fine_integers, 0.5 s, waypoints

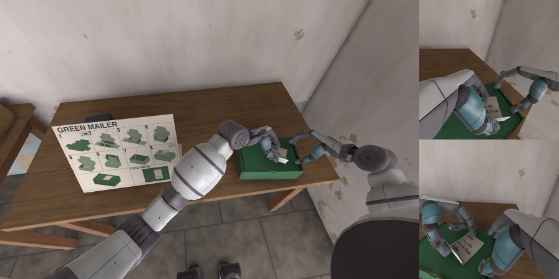R 451 -427 106, 15 51 -84, 99 -13 9, 72, tips 21 12 154, 29 105 155, 6 106 154. L 458 -340 113, -44 -59 -68, -86 48 14, 40, tips 21 -16 154, 21 -99 155, 9 -54 93. Base. Camera 119 -10 743, 57 -8 -82, -14 -99 0
45058,-42685,10559,-20540,-18476,-6807,7249,2143,1226,15378,2943,10470,15467,607,10560,15442,45809,-34002,11302,12438,-19846,3761,4031,2090,-1561,15386,2100,-9870,15453,879,-5394,9282,0,0,0

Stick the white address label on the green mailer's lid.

44840,-42665,9802,-20536,-18461,-6783,8137,2139,642,15272,2939,10765,15461,607,10820,15445,45705,-33996,11177,12448,-19831,3754,3889,2179,-1673,15334,2091,-9893,15453,881,-5397,9296,6,5,4
